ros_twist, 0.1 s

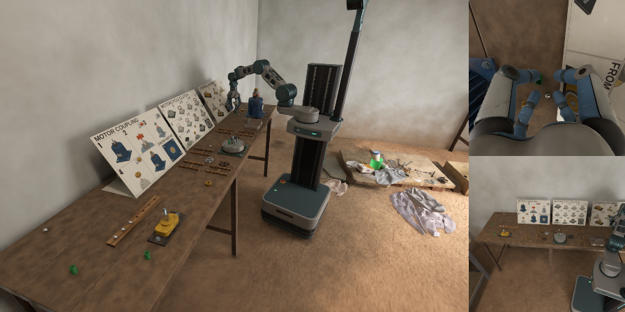R -7 -655 47, 0 0 -100, -49 -87 0, 41, tips 0 -30 157, 30 0 157, 0 30 157, -30 0 158. Base. Camera 1525 419 617, -72 -50 -49, -57 82 -1

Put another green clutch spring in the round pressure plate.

twist: {linear: {x: -0.002, y: -0.001, z: -0.044}, angular: {x: 0.00, y: 0.00, z: 0.00}}
gripper: {position: 0.041}
thumb: {thumb_x: 0.000, thumb_y: 0.000, thumb_z: 0.000}
index: {index_x: 0.000, index_y: 0.000, index_z: 0.000}
middle: {middle_x: 0.000, middle_y: 0.000, middle_z: 0.000}
ring: {ring_x: 0.000, ring_y: 0.000, ring_z: 0.000}
cmd_vel: {linear: {x: 0.000, y: 0.000}, angular: {z: 0.00}}
